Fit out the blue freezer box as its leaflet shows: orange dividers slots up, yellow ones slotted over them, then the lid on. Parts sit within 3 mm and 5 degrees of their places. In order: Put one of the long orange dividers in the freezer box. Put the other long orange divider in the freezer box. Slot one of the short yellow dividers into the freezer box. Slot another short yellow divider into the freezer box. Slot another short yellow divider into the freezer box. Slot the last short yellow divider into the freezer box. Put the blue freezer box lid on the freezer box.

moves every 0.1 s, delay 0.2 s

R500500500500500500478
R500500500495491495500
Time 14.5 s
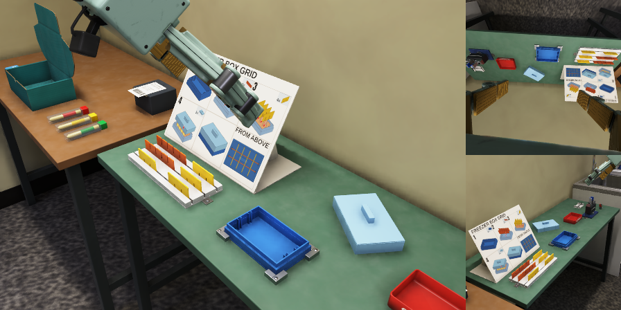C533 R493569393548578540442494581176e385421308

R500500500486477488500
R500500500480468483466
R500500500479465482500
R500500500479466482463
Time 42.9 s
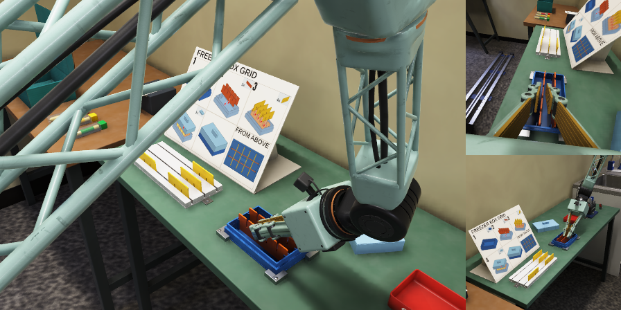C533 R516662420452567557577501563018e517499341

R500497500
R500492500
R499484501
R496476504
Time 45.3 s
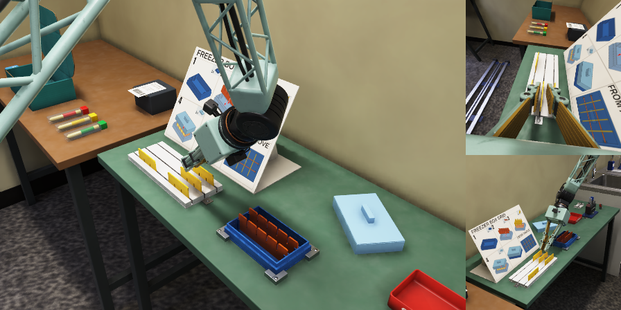C533 R475653473454570555578501563018e479495372

hold
hold
R499504501
R498508503
R497513504
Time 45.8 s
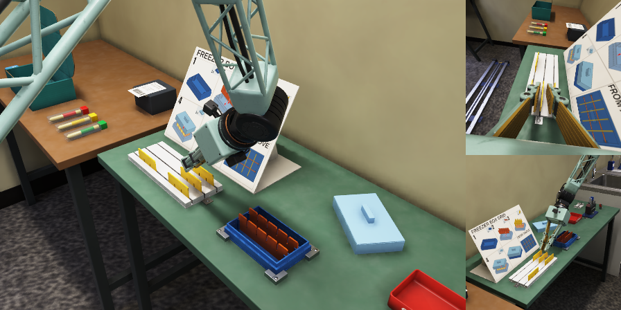C533 R475653473454569556578501563018e479495372

R497515505500500499500
R497514504
R497510503
R498505502
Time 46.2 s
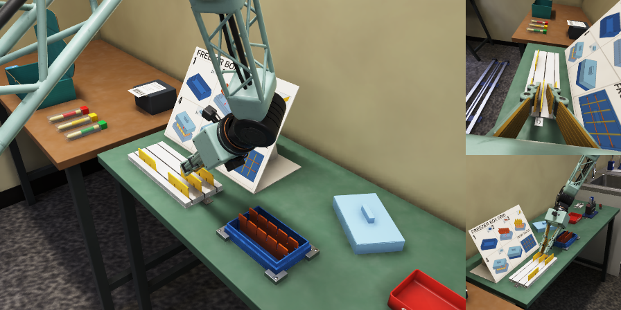C533 R474657474454570555577501563018e479498375

hold
R500500500
R501499500500500500482
hold
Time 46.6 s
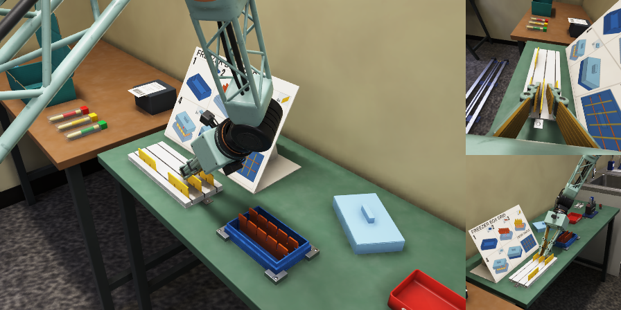C533 R473660475455570555578500563018e479500376

R500500500
hold
hold
hold
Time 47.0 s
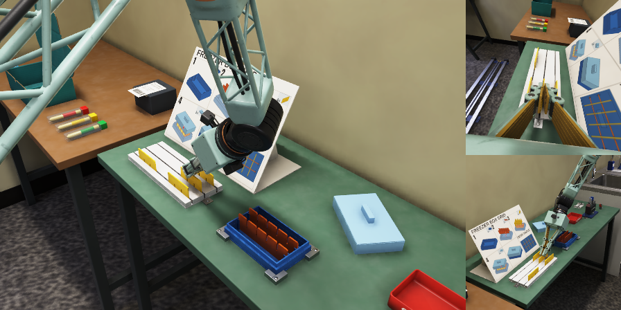C533 R473660475455570555578500563002e479500376

R500499500
R500494500
R500487500
R500476499500501500500
R502469498
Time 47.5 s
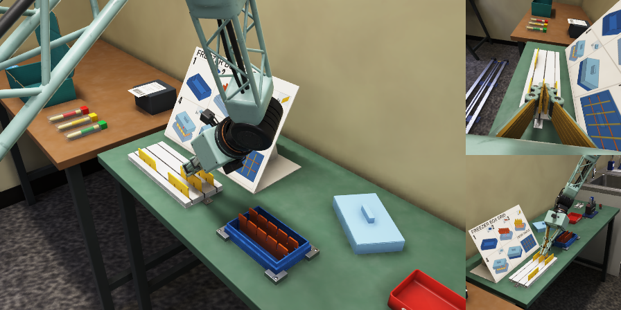C533 R473659475455570556578500563001e479500376

R506470492500505500500
R511477487500509500500
R517486481500514501500
R522492477500518501500
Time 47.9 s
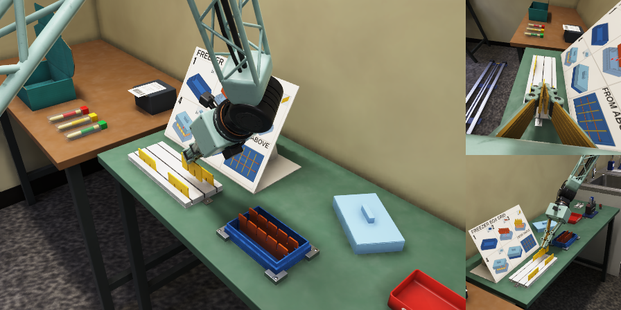C533 R475647473458570558581500559001e476490370

R523496474500519500500
R523496473499520499500
R523496473498520499500
R523496473498520500500
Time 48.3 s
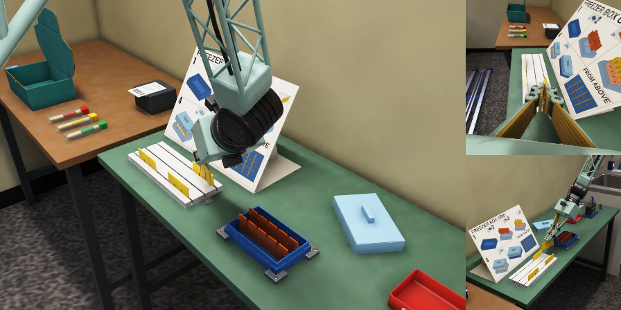C533 R483643463473568568593500536001e476481362

R523496473499519500500
R523496474499520499500
R523497474499520499500
R523499474498521499500
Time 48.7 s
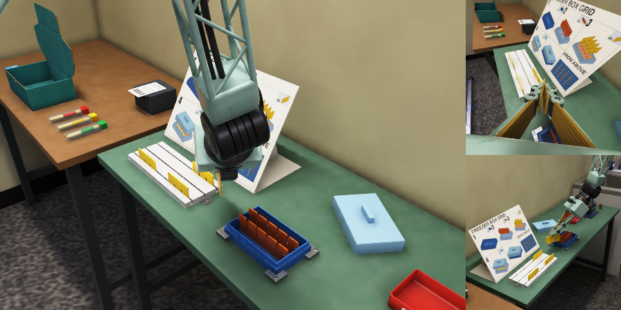C533 R493642452493569572600501509001e475474356

R524501474498521499500
R523504474499521499500
R523506474499521499500
R524506474499521499500
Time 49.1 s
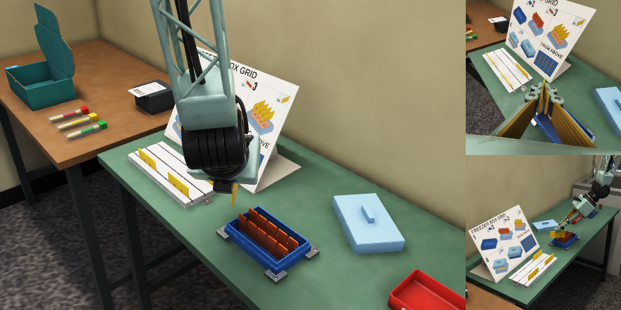C533 R502641440513569571598502481001e473470353

R524505473499521499500
R523506474498521499500
R523506474499522498500
R523506474499522498500
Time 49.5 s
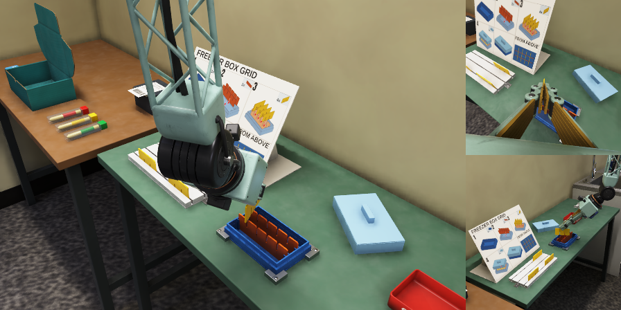C533 R512644429531570565589502454001e471469353

R523506475499521498500
R521505478498519499500
R515504484498515499500
R509502490499511499500
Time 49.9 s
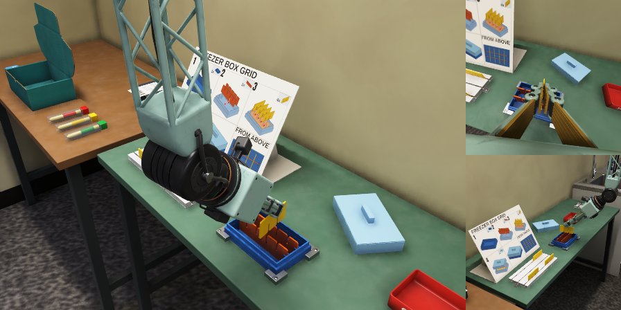C533 R522646416549570552571502429001e470471356

R505501496
R502501499
hold
hold
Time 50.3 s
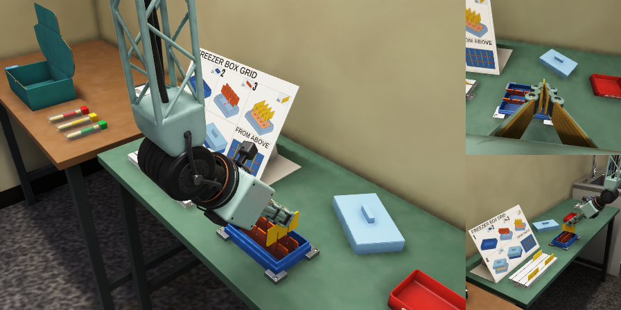C533 R525647413555570546564501423001e468471357

hold
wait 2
R500502500499501499500
R501504501
R500507501499501499500
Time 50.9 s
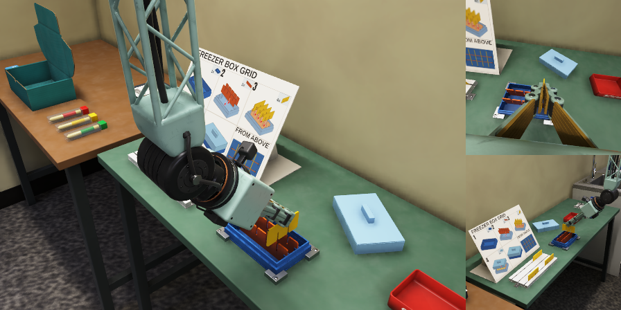C533 R525647413555570546563501423001e468471358

R500509500
R500510500
R501511500
R500510500
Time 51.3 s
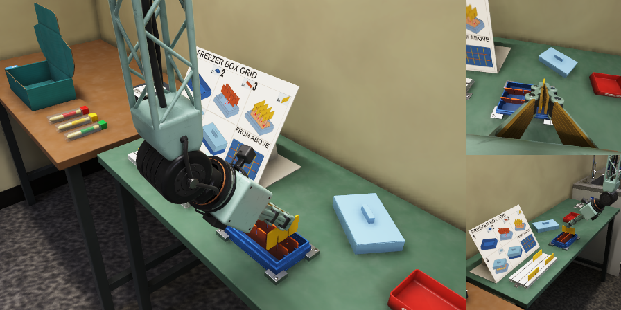C533 R525650414556570544563499422001e468474360

R500508500
R500508500
R500510500
R500511500
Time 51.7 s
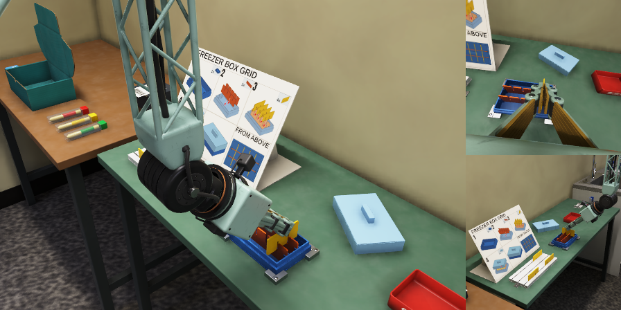C533 R525654414556570544563499422001e470477363

R500511500
R500509500
R500508499
R500505499
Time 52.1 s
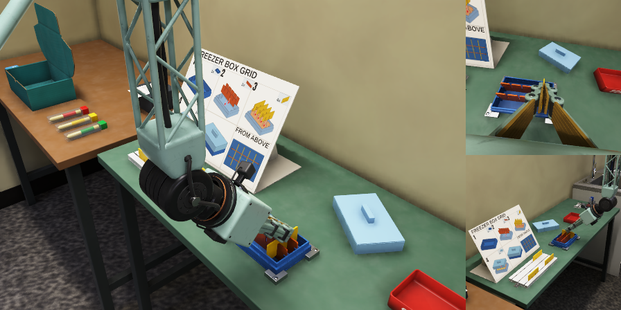C533 R525658414556570544563499422001e471481366

R500503500
hold
hold
hold
R500501500500500500512
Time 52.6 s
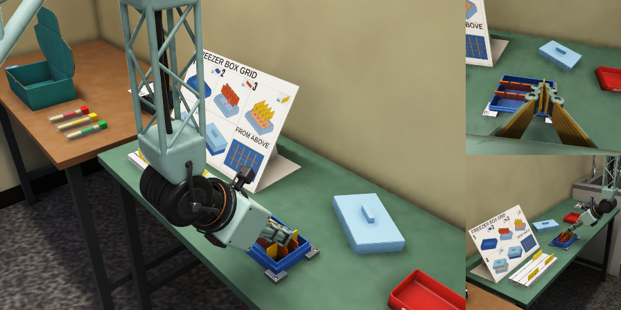C533 R525660413556570544563499422001e472484367

hold
hold
hold
R500496500
R500490500
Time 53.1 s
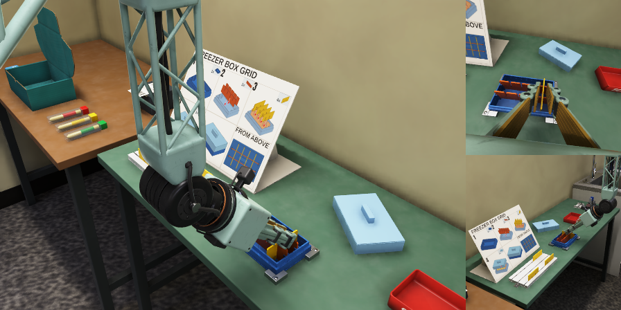C533 R525661414556570544563499422018e472484367

R499482501500499500500
R497475504500497500500
R494475510500494500500
R489481517500489500500
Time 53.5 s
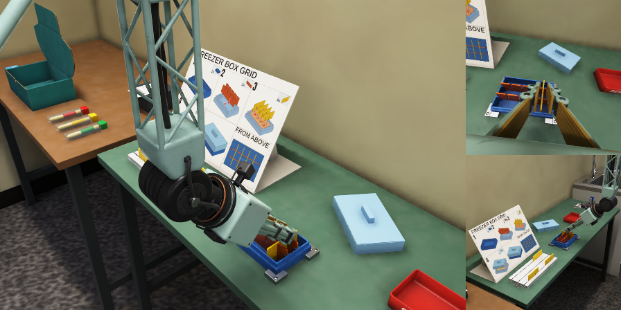C533 R525657414556570545563499422018e471480365

R486489523500484500500
R483494526501481501500
R482496527501480501500
R481498528501480501500
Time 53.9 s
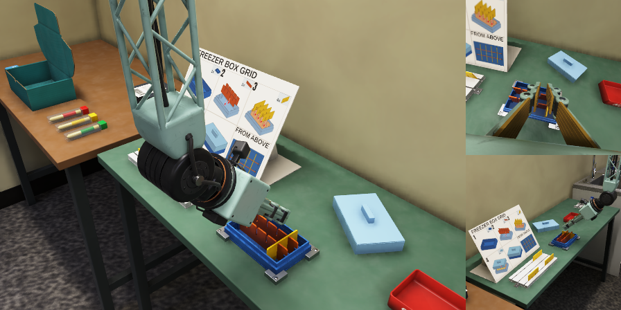C533 R521648420550569552573498432018e468473359

R481497528501479501500
R481497528501479502500
R482497527501479502500
R481497528501479502500
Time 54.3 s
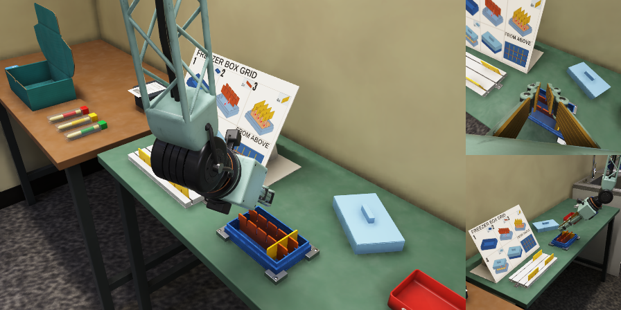C533 R513647432535570563589498454018e471473357

R481499528501479502500
R481500528501479502500
R482502528501479501500
R482504527501479501500
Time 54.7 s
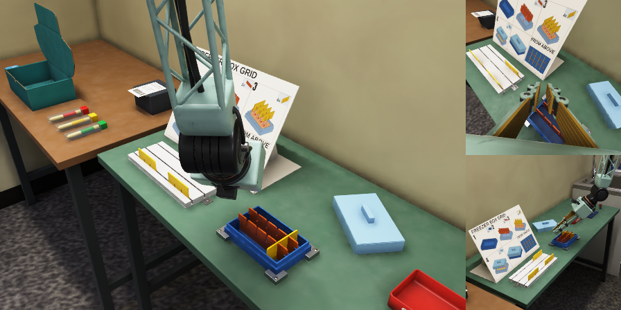C533 R506646443516570570598498480018e473473356

R481506527502479502500
R481506527502479502500
R481507527501479502500
R481507527501480501500
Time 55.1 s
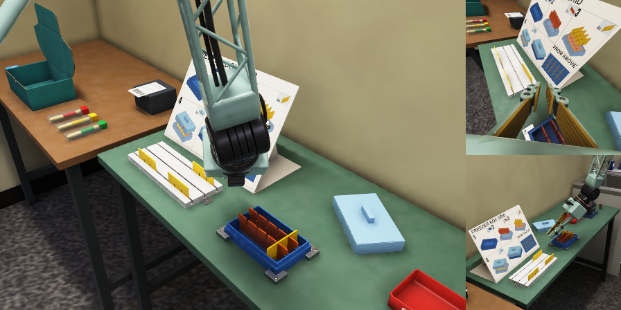C533 R499647455496570571600498508018e477478359

R481507527501480501500
R481507528501480501500
R482507527501481502500
R482507526501482502500
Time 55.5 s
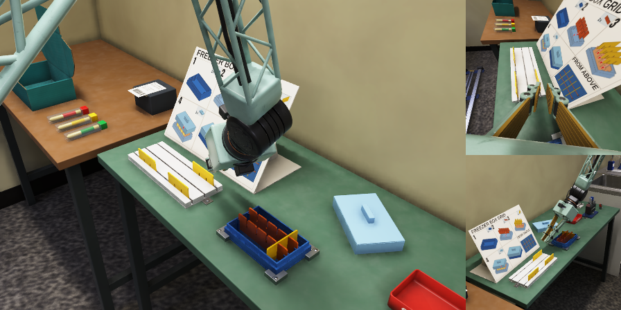C533 R491649467475570567593499536018e480486364

R485506520501485501500
R490504514501489501500
R494502507501494501500
R497501503
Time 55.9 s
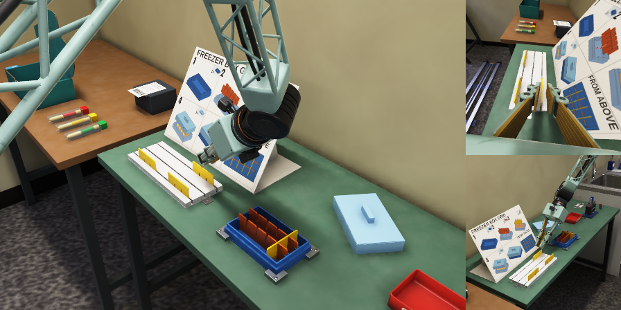C533 R484652477459570558581500558018e482496371

R498500501
R500501501501500500500
R500501500
R500500500
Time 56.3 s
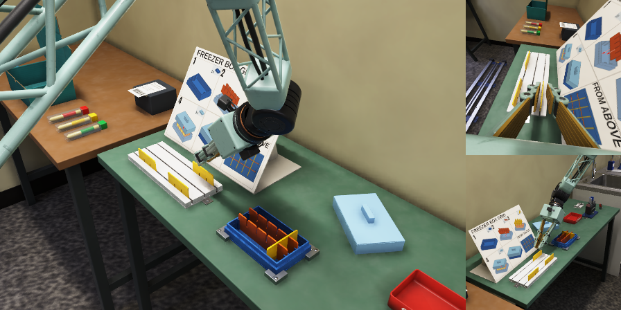C533 R483652479455569556578500562018e482499373

hold
hold
hold
R499504501
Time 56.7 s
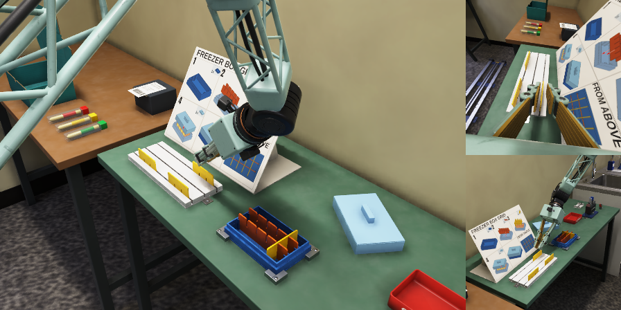C533 R483653479455569557578500563018e483499373

R498508503
R496513504
R496515505
R496514504
R497511503
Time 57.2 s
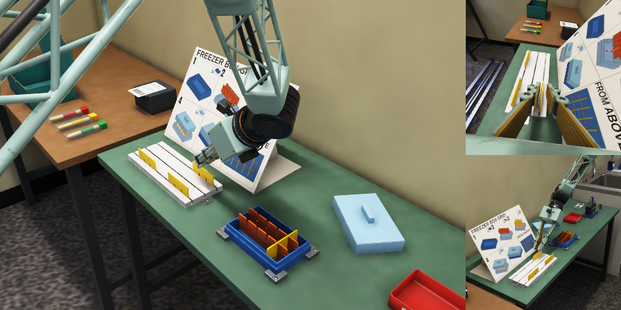C533 R482656480455569556578500563018e483501375

R499505501500500500500
hold
hold
R500499500500500500482
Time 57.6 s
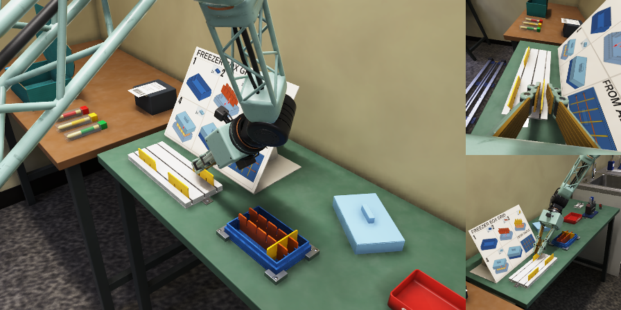C533 R481660482454569556578500563018e483505377

hold
hold
hold
hold
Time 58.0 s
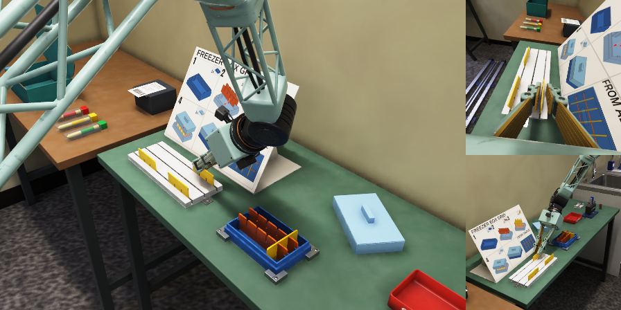C533 R481660482454569556578500563010e483505377

hold
R500499500
R500494500
R500487500
R500476499500501500500
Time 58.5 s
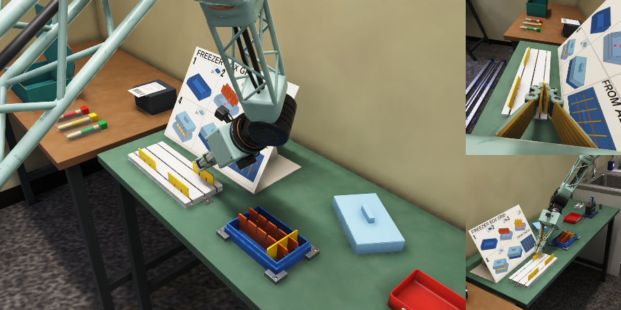C533 R481660482454569556578500563001e483505377

R501469498
R505470493500505500500
R509477487499509500500
R513486481500514501500
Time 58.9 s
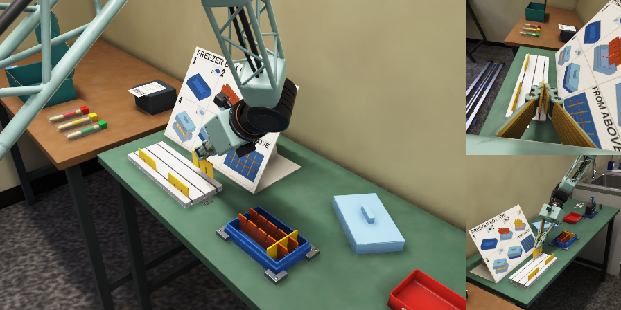C533 R482648480457569558580500560001e480495372

R516492476500518500500
R517496474500519500500
R517496473499520500500
R517496473498520500500
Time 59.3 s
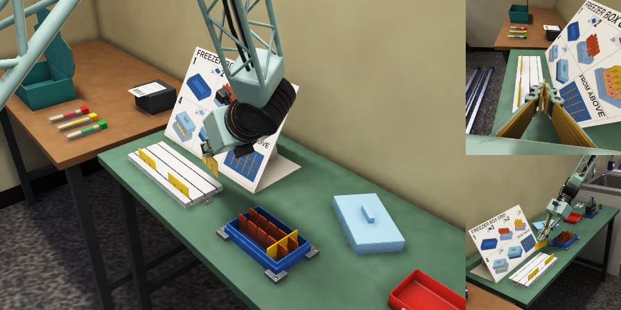C533 R487644472469568567591500542001e479487366

R517496473498520499500
R518496473498519499500
R518497474499520499500
R518497474499520500500
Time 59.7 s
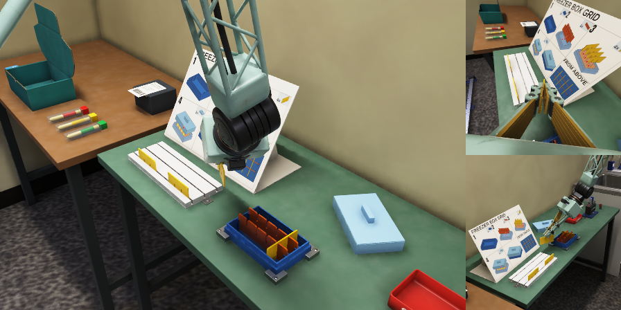C533 R494642461489568572599501515001e476478359

R517499474499520499500
R518501474498520499500
R518503474499521499500
R518505474499521499500
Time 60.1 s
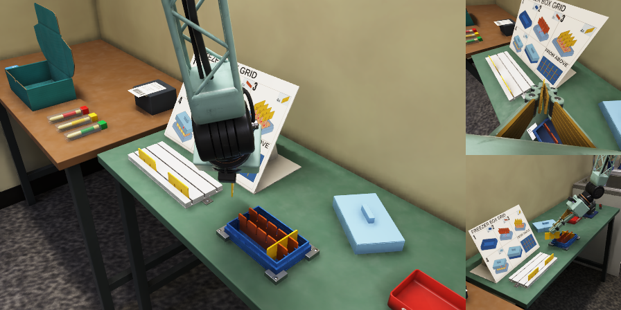C533 R502641448511568572599501484001e472472355

R517506474499521499500
R517506474498522499500
R518506474498522498500
R518506474498521498500
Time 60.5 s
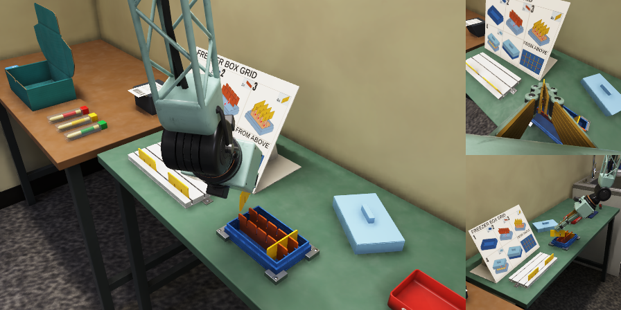C533 R508643438527569567592502460001e470471356

R518506474499521498500
R517505475499521499500
R516505477499520499500
R511504484499516499500
